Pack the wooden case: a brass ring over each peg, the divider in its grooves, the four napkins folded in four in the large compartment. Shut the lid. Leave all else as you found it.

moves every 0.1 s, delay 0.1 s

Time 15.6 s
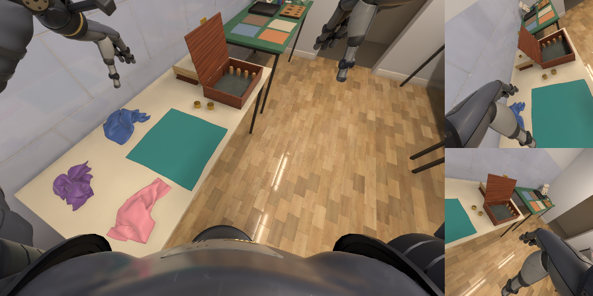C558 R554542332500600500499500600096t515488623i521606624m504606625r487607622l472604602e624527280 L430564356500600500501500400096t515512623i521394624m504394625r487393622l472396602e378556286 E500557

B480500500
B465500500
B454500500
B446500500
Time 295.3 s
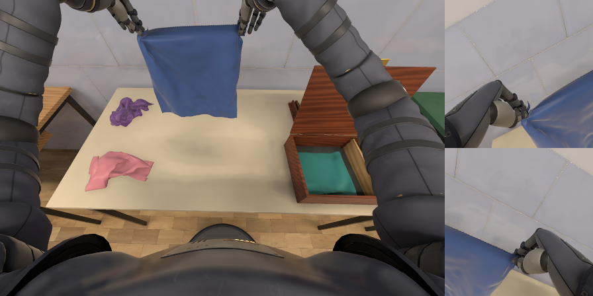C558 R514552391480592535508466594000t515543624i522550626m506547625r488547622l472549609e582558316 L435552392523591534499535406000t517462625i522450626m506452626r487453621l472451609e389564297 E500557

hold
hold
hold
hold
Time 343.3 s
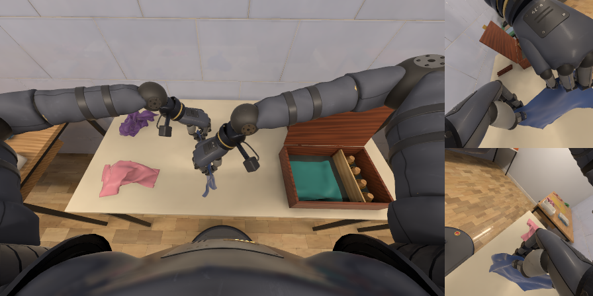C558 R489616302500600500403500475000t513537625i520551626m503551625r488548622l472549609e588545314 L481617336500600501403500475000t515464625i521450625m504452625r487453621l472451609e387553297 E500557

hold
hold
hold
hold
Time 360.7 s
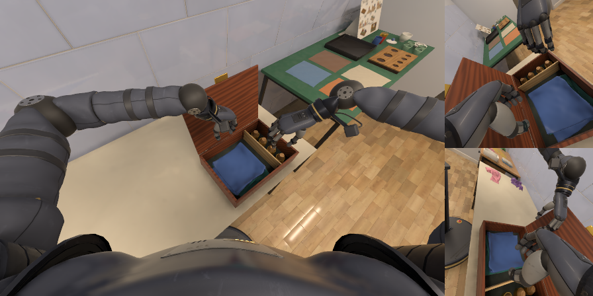C558 R552614328495600497400495500040t515519624i521575625m504575625r487575622l472577609e631551274 L498614338496600497425495434041t515481624i521425625m504426626r487425622l472423609e400563306 E500557

R501491495500515499500t500499500m500501500 L465487484501497499500t500501500m500499500l500499500
R502491496500515499500 L465487484501496499500
R502490496500514499500t500499500r500501500l500501500 L465488484500496499500t500501500i500499500m500499500r501499500l500499500e467489472
R501490495501514499500 L465489485500497499500
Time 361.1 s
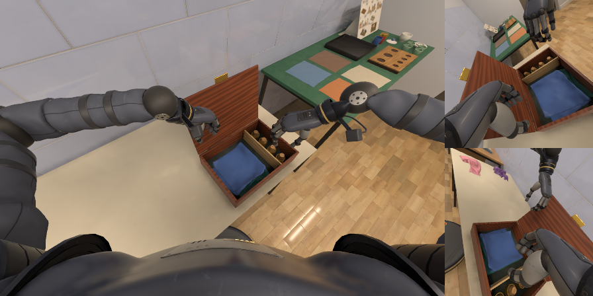C558 R553610326496600497402497521042t515519624i522575625m504576625r487576622l472578609e633550269 L484609332498600499428498430042t515482624i521425625m504424625r487424622l472422609e388561297 E500557

R501491495501515499500t500499500i499501500 L464489486500497499500t500501500m500499500r500499500l500499500
R501490495500515499500 L462490489500497500500
R502490495500515499500t500499500i500501500m500501500r500501500l500501500 L462492492500497500500t500501500
R502490496500515499500 L461493495500497500500
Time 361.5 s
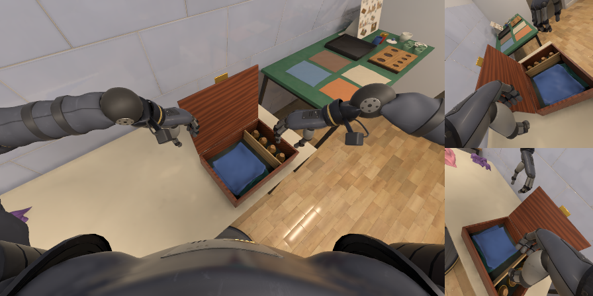C558 R554605324497600499410498545043t515518624i521576625m504576625r487577622l472579609e636549261 L466603326500600500432500426044t515483624i521424625m504423625r487423622l472421609e372555278 E500557

R501491496500515499500i500501500 L461493496500498500500i500499500m500499500r500499500l500499500
R501491495500514498500 L462493496500498500500
R501491496500513499500 L464494496500498500500
R501493497500511499500 L472496497499498500500
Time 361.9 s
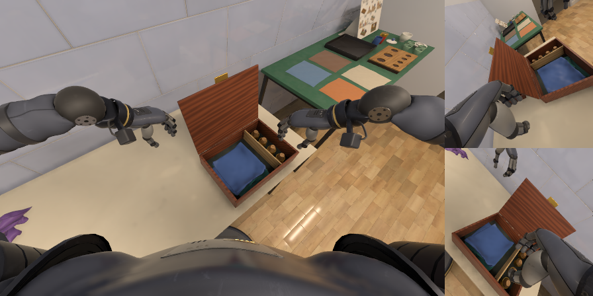C558 R554601322499600500421499561044t515517624i521577625m504577625r487577622l472579609e637548259 L451601324500600500435500424045t515483624i521423625m504423625r487422622l472420609e366553264 E500557

R501496498500507499500 L482497499
R500498500500503500500 L491499501500499501500
hold
L500500500
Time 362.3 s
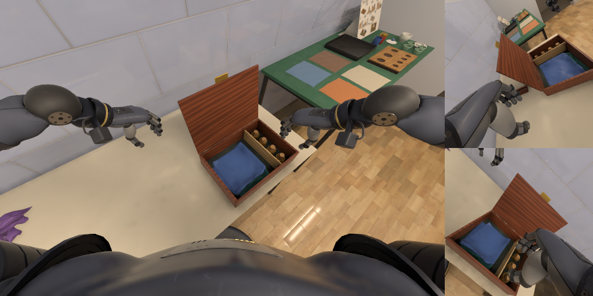C558 R555599321500600500429500570045t515517624i521577625m504577625r487577622l472579609e637548258 L442599323500600500436500423045t515483624i521423625m504423625r487422622l472420609e364552255 E500557

hold
R500500499
hold
hold
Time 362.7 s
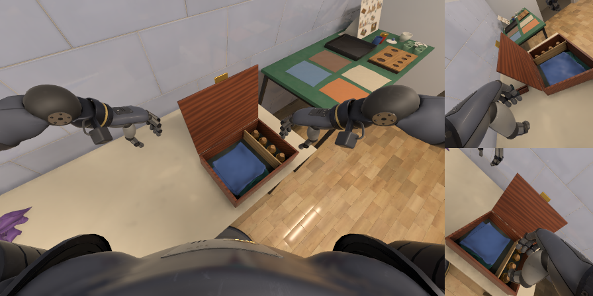C558 R555599321500600500429500570045t515517624i521577625m504577625r487577622l472579609e637548257 L442599323500600500436500423045t515483624i521423625m504423625r487422622l472420609e363552255 E500557

R500500499
hold
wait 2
B496500500
B484500500
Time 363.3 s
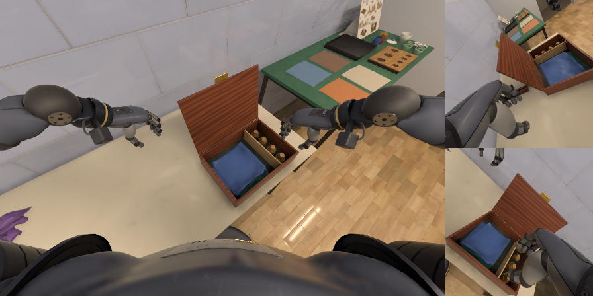C558 R555599321500600500429500570045t515517624i521577625m504577625r487577622l472579609e637548257 L442599323500600500436500423045t515483624i521423625m504423625r487422622l472420609e363552255 E500557

B468500500
B456500501
B450500501
B451500501
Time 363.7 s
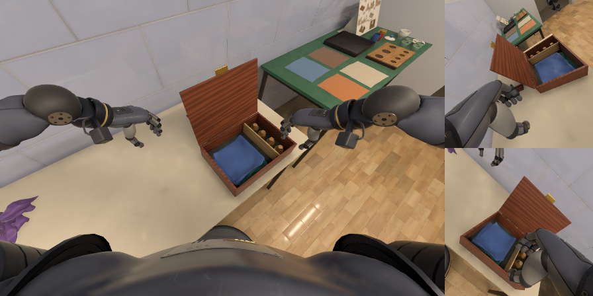C558 R555599321500600500428500570045t515517624i521577625m504577625r487578622l472579609e637548259 L442599323500600500436500423045t515483624i521423625m504423625r487422622l472420609e363552257 E500557

B460500500
B475500500
B491500501
B499500508
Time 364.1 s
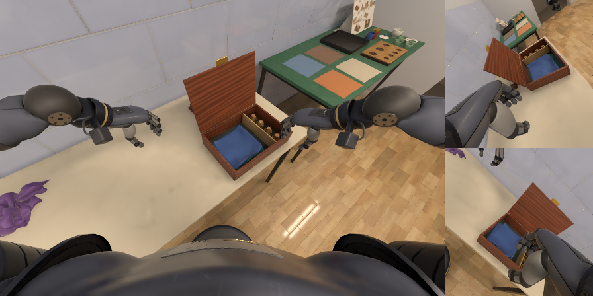C557 R555599321500600501429499570045t515517624i521577625m504577625r487578622l472579609e637548259 L442599323500600501436500423045t515483624i521423625m504423625r487422622l472420609e363552257 E500557

B501500520
B501500534
L498499496 B500500545
R498499498 B500500554
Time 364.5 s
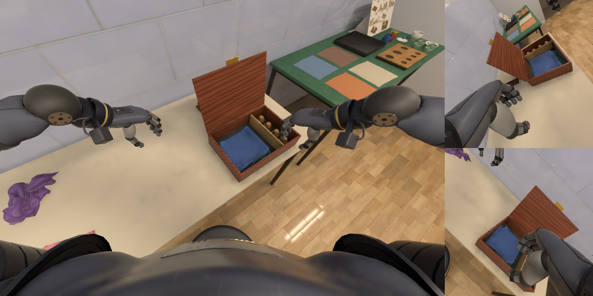C558 R555599321499600500429500570045t515517624i521577625m504577625r487578622l472579609e637548254 L442599323500600500436500423045t515483624i521423625m504423625r487422622l472420609e364552257 E500557

B500500562
B500500569
L500500501 B500500573
B500500575
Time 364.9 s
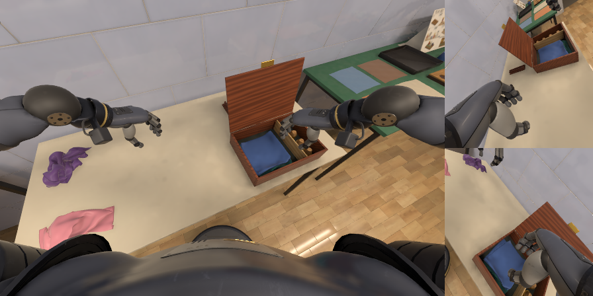C558 R554599321499600500429500570045t515517624i521577625m504577625r487578622l472579609e638548253 L442599323500600500436500423045t515483624i521423625m504423625r487422622l472420609e364552258 E500557

R499499499 B500500575
L499500499 B500500573
B500500569
B500500563
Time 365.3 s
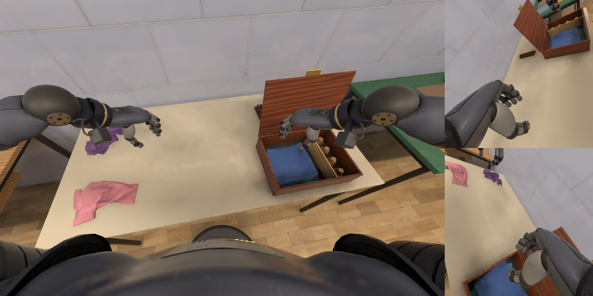C558 R554599321500600500429500570045t515517624i521577625m504577625r487578622l472579609e638548254 L442599323500600500436500423045t515483624i521423625m504423625r487422622l472420609e365552258 E500557

B500500555
B500500544
R501500499 L501499500 B500500533
B500500521
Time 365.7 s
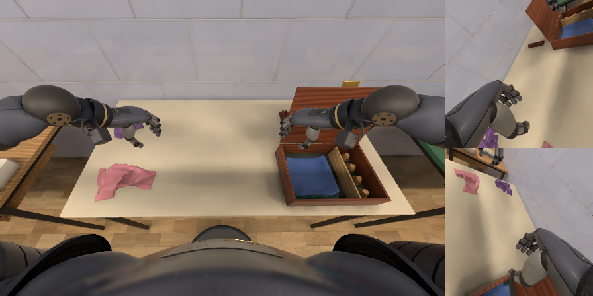C558 R555599321500600500429500570045t515517624i521577625m504577625r487578622l472579609e638548256 L442599323500600500436500423045t515483624i521423625m504423625r487422622l472420609e364552256 E500557

B500500510
R502500499 L502500500
hold
hold
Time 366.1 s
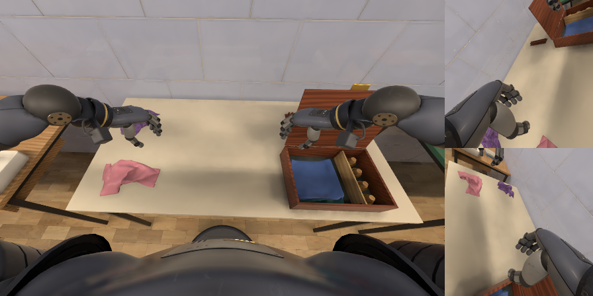C558 R555599321500600500429500570045t515517624i521577625m504577625r487578622l472579609e637548257 L442599323500600500436500423045t515483624i521423625m504423625r487422622l472420609e363552255 E500557

R499500500
hold
hold
hold
L498504499500498500500t500501500
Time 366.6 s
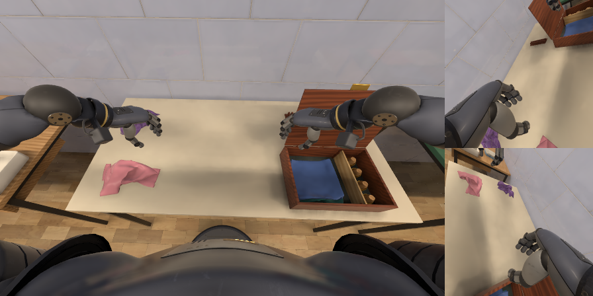C558 R555599321500600500429500570045t515517624i521577625m504577625r487578622l472579609e637548257 L442599323500600500436500423045t515483624i521423625m504423625r487422622l472420609e364552255 E500557

L496510498500495500500
L493518498500491500500
L490523497500487500500i500499500m500499500r500499500l500499500
L489526497500486500500
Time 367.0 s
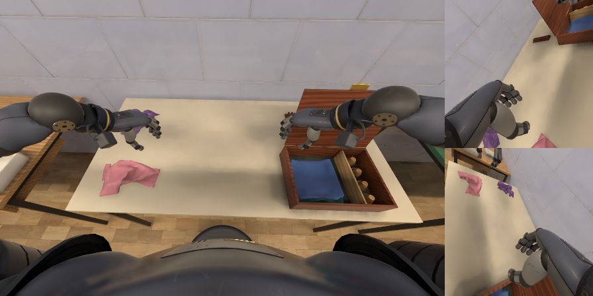C558 R555599321500600500429500570045t515517624i521577625m504577625r487578622l472579609e637548257 L440604322500600500443500418046t515484624i521423625m504423625r487422622l472420609e363552253 E500557

L488527497500486500500t500501500
L489528496500485500500
L489528496500485500500i500499500r500499500
L488528497500486500500
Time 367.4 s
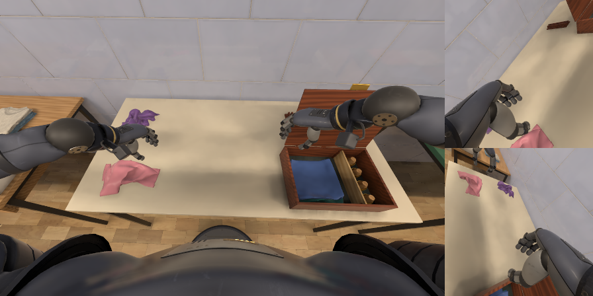C558 R555599321500600500429500570045t515517624i521577625m504577625r487578622l472579609e637548257 L435616321500600500462500407047t515484624i521422625m504422625r487421622l472419609e363554250 E500557

L488527497501485500500t500501500m500499500l500499500
L488527497501485500500
L489527497500486500500
L490527496500486500500
